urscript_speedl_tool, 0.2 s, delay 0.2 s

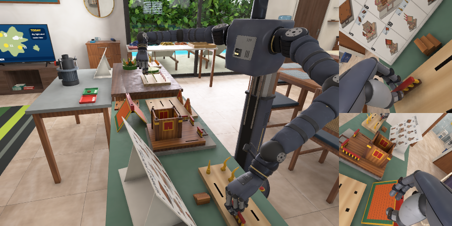R -150 330 1252, 0 100 -1, 8 -1 -100, 23, tips 15 28 124, 24 65 125, 6 65 125, -10 40 66, -22 39 59. L 226 571 445, 4 98 -20, 97 1 25, 5, tips 15 -36 125, 25 -56 126, 6 -56 125, -10 -40 64, -21 -39 58. Base. Camera 632, 0 44 90, 100 -1 0

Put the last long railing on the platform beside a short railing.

speedl(in_tool([0.000, 0.000, 0.000, 0.00, 0.00, 0.00]), a=5) # right
rq_move(195) # right
set_thumb([0.000, 0.000, 0.000]) # right
set_index([0.000, 0.000, 0.000]) # right
set_middle([0.000, 0.000, 0.000]) # right
set_ring([0.000, 0.000, 0.000]) # right
set_little([0.000, 0.000, 0.000]) # right
speedl(in_tool([-0.008, 0.000, -0.082, 0.00, 0.00, 0.00]), a=5) # left
rq_move(255) # left
set_thumb([0.000, 0.000, 0.000]) # left
set_index([0.000, 0.000, 0.000]) # left
set_middle([0.000, 0.000, 0.000]) # left
set_ring([0.000, 0.000, -0.006]) # left
set_little([-0.001, -0.003, -0.006]) # left
set_base([0.000, 0.000, 0.00])
